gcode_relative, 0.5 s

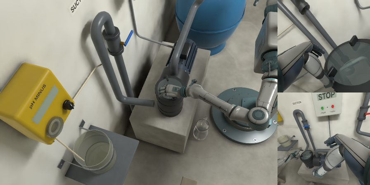R 270 -88 1112, 22 70 -68, 97 -26 6, 93, tips 15 -10 122, 21 103 119, 4 105 123, -13 105 119, -28 101 98. L 598 329 715, 40 -4 -92, -91 5 -40, 85, tips 14 10 119, 21 -90 122, 4 -90 123, -12 -91 120, -28 -91 104. Camera 412 1046 1975, 24 -47 -85, -95 -28 -12

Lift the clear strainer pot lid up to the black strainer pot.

T2 G91 G1 X0.0 Y0.0 Z0.0 A0.0 B0.0 C0.0 S70.2
T2 M100 (thumb) -0.9 -0.6 0.0
